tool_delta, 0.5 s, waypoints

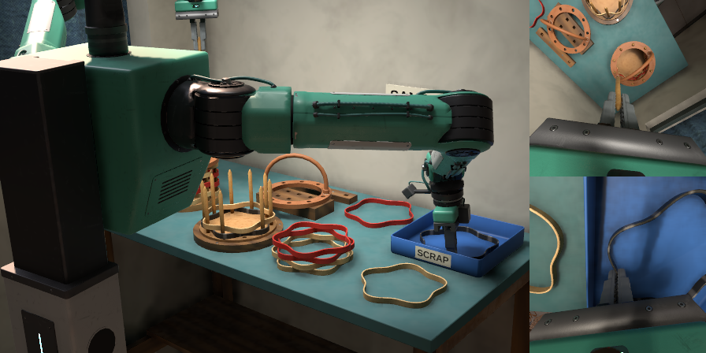R 394 723 1535, 10 99 -4, 40 0 92, 3. L -189 303 2012, 0 100 0, -100 1 2, 9. Base. Camera 746, -1 32 95, 100 4 0

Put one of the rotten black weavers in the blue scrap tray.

R499500498500500500511 L500500500500500500492 B500500500
